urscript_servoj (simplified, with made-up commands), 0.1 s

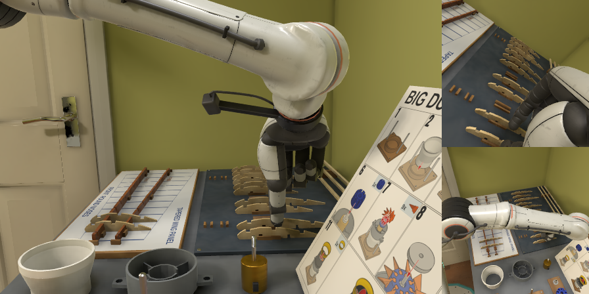R joints 15 43 68 17 91 -130, 720 -15 53, 0 11 -99, 26 96 10, 7, tips 21 46 177, 22 87 178, 8 62 105, -14 57 94, -30 55 85. Torso joints 442. Base. Camera 535 -631 288, 15 97 -19, 99 -16 -3
servoj([0.2670, 0.7498, 1.1800, 0.3052, 1.5891, -2.2765])
rq_move(242)
set_thumb([0.021, 0.046, 0.177])
set_index([0.022, 0.087, 0.178])
set_middle([0.008, 0.062, 0.105])
set_ring([-0.014, 0.057, 0.094])
set_little([-0.030, 0.055, 0.085])
set_torso([0.442])
set_base([0.000, 0.000, 0.0000])

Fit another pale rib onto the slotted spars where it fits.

servoj([0.2673, 0.7538, 1.1941, 0.3246, 1.5581, -2.2854])
rq_move(241)
set_thumb([0.021, 0.046, 0.176])
set_middle([0.008, 0.061, 0.105])
set_ring([-0.014, 0.058, 0.093])
set_little([-0.030, 0.055, 0.084])
